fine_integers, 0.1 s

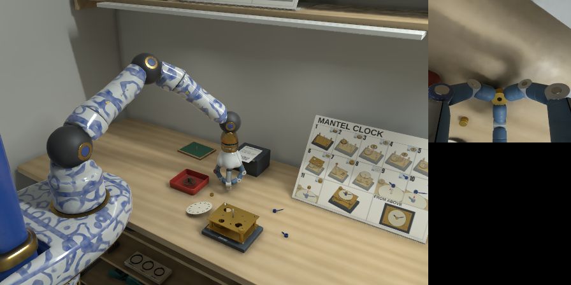R 542 -192 9, 0 -1 -100, -2 -100 1, 14, tips 0 -15 131, 13 7 131, -13 7 131. Base. Camera -446 -791 766, 74 50 -45, 56 -83 0
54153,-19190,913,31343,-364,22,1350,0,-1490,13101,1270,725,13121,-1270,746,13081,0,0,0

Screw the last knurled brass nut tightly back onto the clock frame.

52690,-19930,2771,31099,4043,-16,0,0,-855,12690,294,197,12421,-384,226,12480,0,3,0
